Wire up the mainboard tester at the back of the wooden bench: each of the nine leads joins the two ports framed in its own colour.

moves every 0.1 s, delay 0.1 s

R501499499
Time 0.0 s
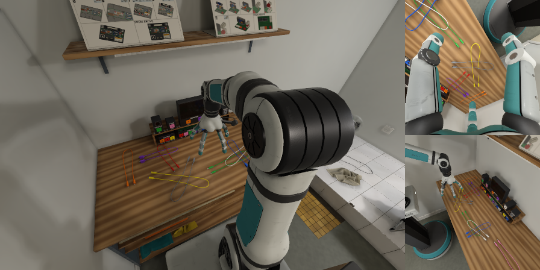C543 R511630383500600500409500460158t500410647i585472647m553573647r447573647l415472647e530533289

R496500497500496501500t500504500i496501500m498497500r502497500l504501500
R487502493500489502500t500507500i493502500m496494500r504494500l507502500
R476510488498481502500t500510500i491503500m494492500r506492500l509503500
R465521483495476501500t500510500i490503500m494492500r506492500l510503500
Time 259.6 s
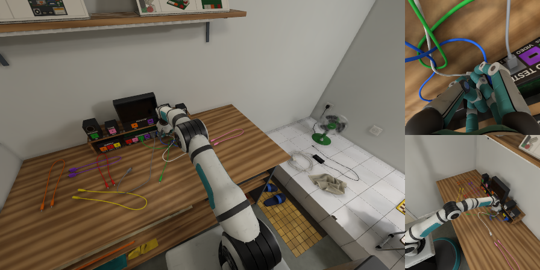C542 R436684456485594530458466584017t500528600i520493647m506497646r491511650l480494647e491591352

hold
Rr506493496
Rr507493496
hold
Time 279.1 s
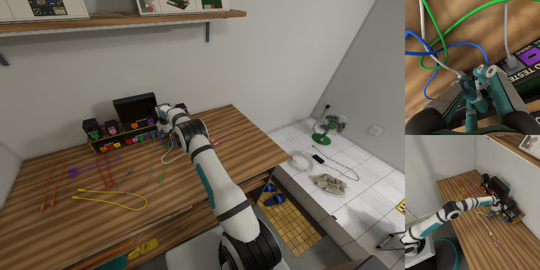C542 R437683455487595528459469586028t500528600i515495646m514512651r485512651l485496647e491590352

hold
hold
hold
hold
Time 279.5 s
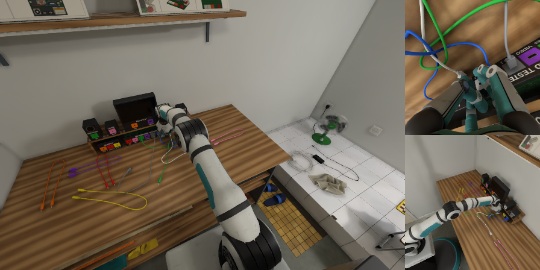C542 R437683455487595528459469586028t500528600i515495646m514512651r485512651l485496647e491590352

R502493498
R503488497500499500500
R509488498502494501500
R515493498503489503500
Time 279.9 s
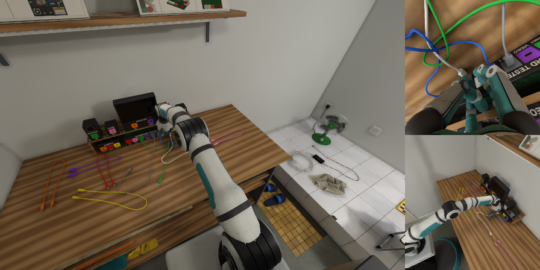C542 R437680454486595528458469585028t500528600i515495646m514512651r485512651l485496647e492588352

R521492499504485504500
R523490499505483504500
R521491500505484503500
R515494500505486503500
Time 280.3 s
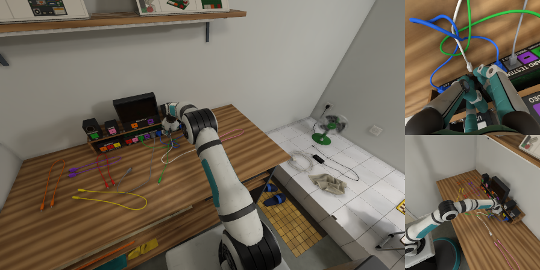C542 R445677454475592530442461571028t500528600i515495646m514512651r485512651l485496647e498579350

R508497500503491502500
hold
hold
hold
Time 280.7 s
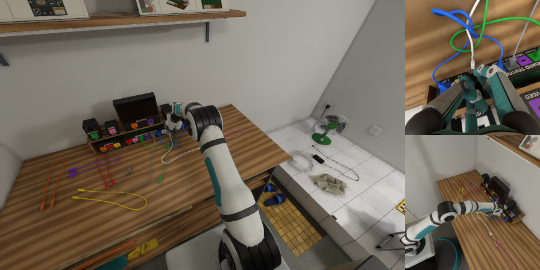C542 R448676454470591530435458564028t500528600i515495646m514512651r485512651l485496647e502575350

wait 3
R501499499
hold
hold
Ri512496500m504512500r497513500l488496500
Ri511496499l489496499
Ri521493505l479493505
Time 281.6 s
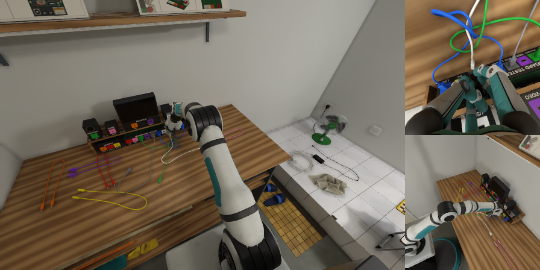C542 R448676454470591530436458564028t500528600i515495646m514513651r485512651l485495647e502575350

Ri526491506m503506498r497506498l474491506
Ri526492505m501501497r499501497l474491505
Ri527491502m500499497r501499497l473491502
Ri527491499r501499498l473491499
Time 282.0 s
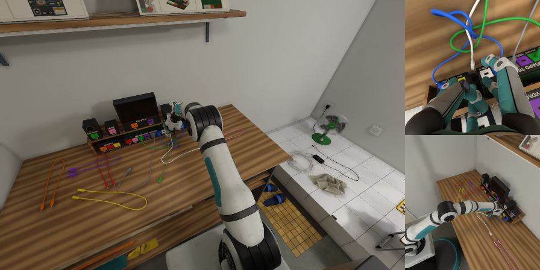C542 R448676454470591530436458564042t500528600i543486652m517524649r482524649l457486652e502575350

Ri527491497l473491497
Ri527491493l473491493
Ri526492491l473491491
Ri526492488l474492488
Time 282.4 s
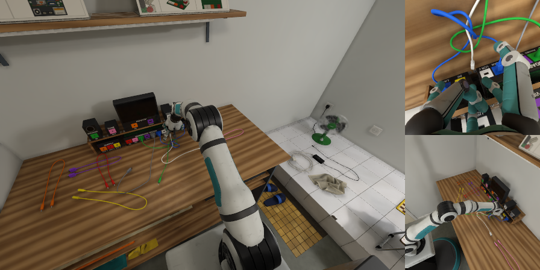C542 R448676454470591530436458564041t500528600i575476650m517523647r483523647l425476650e502575350

Ri525492486l476492486
R501498499i521493485l480494486
R503495498498505500500l486495489
R506492497496511501500
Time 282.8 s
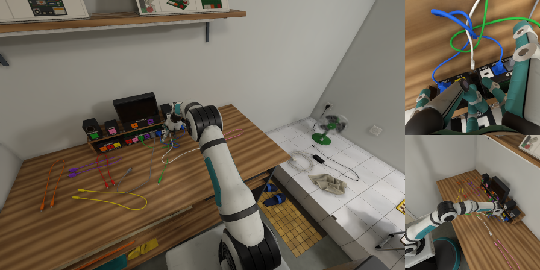C542 R448676454470591530436458564041t500528600i604466635m517523647r483523647l396466636e502575350

R511491495495517501500
R516492493493521500500
R520492491493522500500
R523493490493523499500
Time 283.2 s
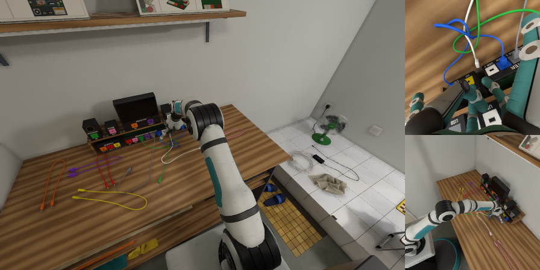C542 R452673452476593529453463580041t500528600i609465631m517523647r483523647l389463629e502572348

R524495490493524499500
R524496490494524498500
R525497489495525498500
R526497489496525498500
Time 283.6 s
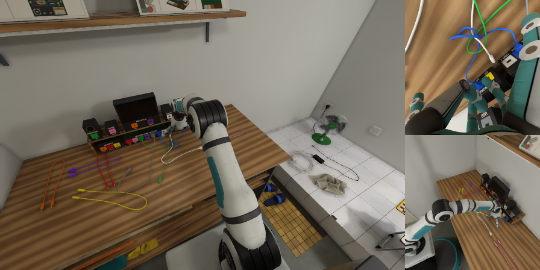C542 R461671449486595527479471593041t500528600i609465631m517523647r483523647l389463629e504568346

R526498489496525498500
R526498489497525497500
R527500489498525496500
R526500489499526496500
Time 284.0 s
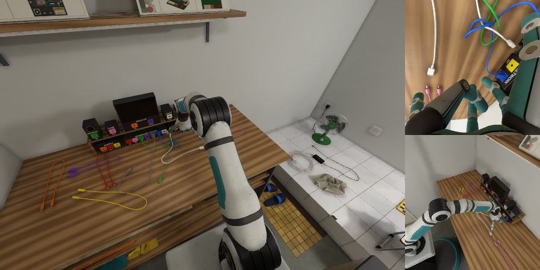C542 R473670443500597523518477596041t500528600i609465631m517523647r483523647l389463629e506564343

R526501489499526496500
R525501489500525496500
R525502489502525496500
R524503489503525495500
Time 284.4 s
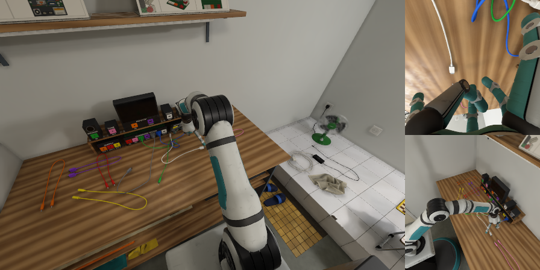C542 R484671439514597520551476582041t500528600i609465631m517523647r483523647l389463629e507562342

R523504490503525495500
R522505491504524494500
R520507491505523494500
R517509492506522494500
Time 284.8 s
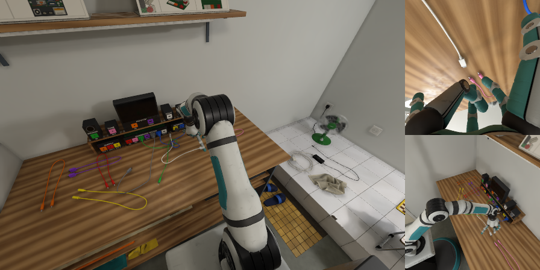C542 R495673435528595517575467557041t500528600i609465631m517523647r483523647l389463629e508562342

R511509495505517495500
R506507497504512497500
R502503498502506498500
R501500499
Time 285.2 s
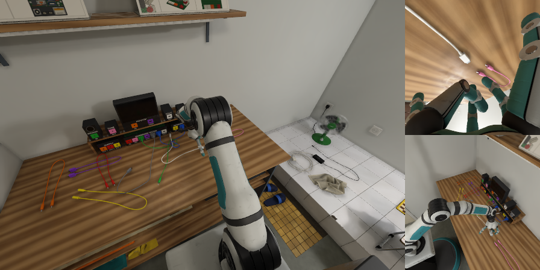C542 R500677433538591515585459533041t500528600i609465631m517523647r483523647l389463629e506564343

hold
hold
hold
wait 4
R493509496501502500500
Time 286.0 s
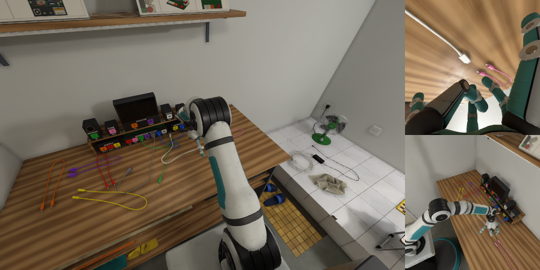C542 R500677433540591515585458532041t500528600i609465631m517523647r483523647l389463629e506564344

R486518494501504500500
R482523493500505500500
R483521493500505501500
R490519495
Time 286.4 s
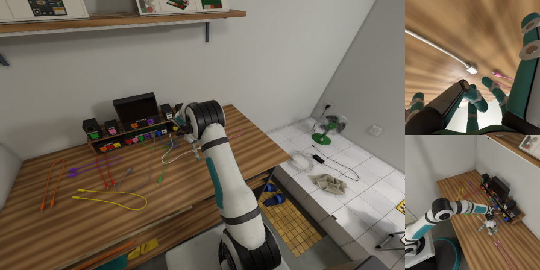C542 R494685430541591513586457527041t500528600i609465631m517523647r483523647l389463629e503568345

R497516497
R501511499
R501507500
R501504500
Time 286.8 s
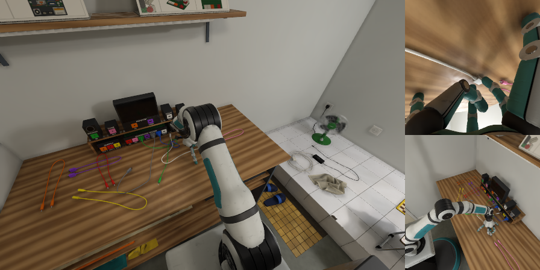C542 R492691429540591512587458525041t500528600i609465631m517523647r483523647l389464629e500572347

R501504499i504498497
Ri506497495
Ri506496494
Ri504496496
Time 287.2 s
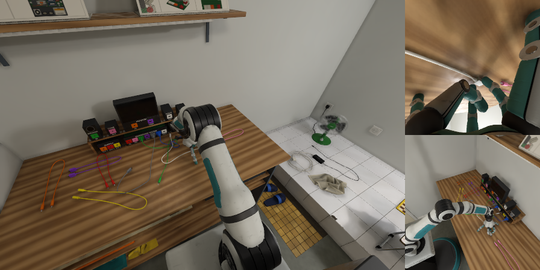C543 R487695423540591511588459525041t500528600i614464628m517523647r483523647l388465629e495576341

Ri501497498l502497500
Ri498498502
R502501500501500502500
R502501500501500503500
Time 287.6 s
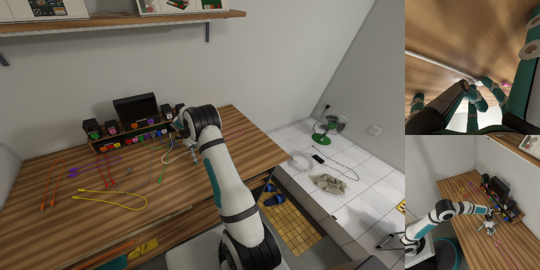C542 R492692429539591511588459526041t500528600i616461625m517523647r483523647l389464630e500573348

R502501500501500503500
hold
hold
hold
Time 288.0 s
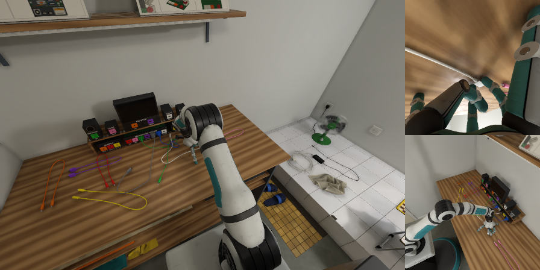C543 R487695423536593510589463526041t500528600i615460626m517523647r483523647l389464630e496576341

Ri500504500m492490500r507490500l498500498
Ri501506500l497499498
Ri500508501m492490499r507490500l496499497
Ri495504504m491489498r509491499l496498497
Ri496499502m489489496r511491498l501500500
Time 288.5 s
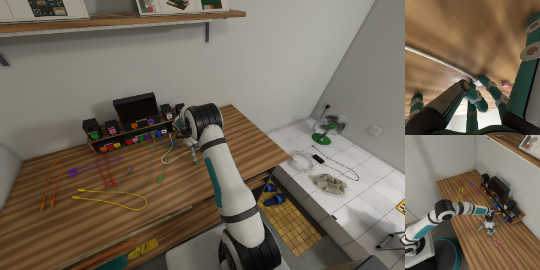C543 R488695423536592511589462525033t500528600i614468628m514517649r485517649l386463627e496576341

R501503499500500500500i498496501m488490496r514490496l502501502
Ri501496499r514491495l503501502
Rm488495496
hold
Rr514492494
Rm488496496
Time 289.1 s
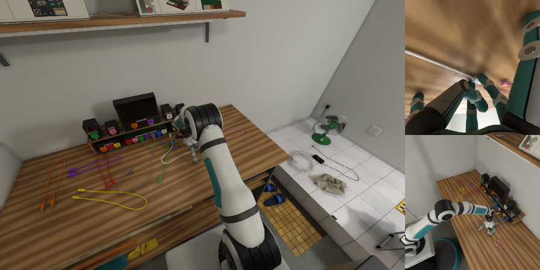C543 R488694423537592511589461525029t500528600i612464630m514513650r486515651l388464629e496576341

hold
Rm488497496
R501503499r514491493
R501500499
R501496499
R501491498
R501486499r513495496
